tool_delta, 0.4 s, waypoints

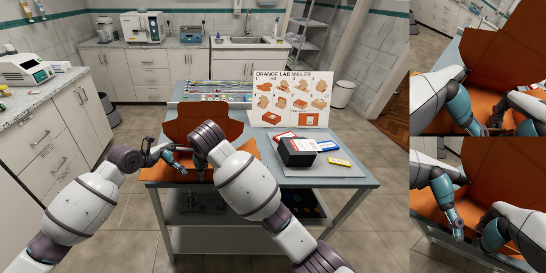R -13 570 487, -1 98 -19, 6 19 98, 2, tips 21 44 153, 30 66 154, 7 68 153. L -78 557 546, 83 55 1, 17 -24 -96, 119, tips 22 39 134, 30 -155 135, 7 -154 138. Base. Head 0 38. Camera 1456, 0 62 79, 100 0 0

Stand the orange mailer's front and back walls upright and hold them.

R485488438497498493521t501489500i500514500m500512500 L497500503501500501500t497498501i501501501m499503501 B500500500
